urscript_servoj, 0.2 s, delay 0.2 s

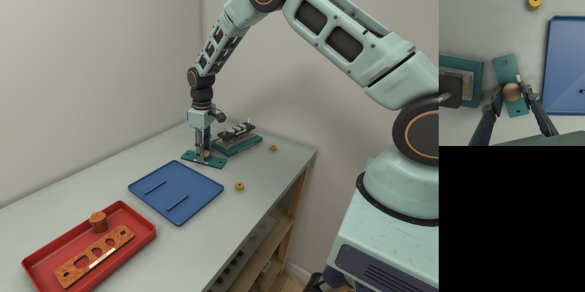R joints 4 53 -8 84 9 43 150, 592 -91 32, -1 0 -100, -25 97 0, 42. Torso joints 433. Base. Camera 98 471 514, 51 -68 -52, -80 -61 1
servoj([0.0675, 0.9337, -0.1405, 1.4691, 0.1628, 0.7565, 2.6224])
rq_move(178)
set_torso([0.433])
set_base([0.000, 0.000, 0.0000])

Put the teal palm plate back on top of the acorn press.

servoj([0.0661, 0.9243, -0.1423, 1.4721, 0.1623, 0.7624, 2.6227])
rq_move(194)
set_base([0.000, 0.000, -0.0006])
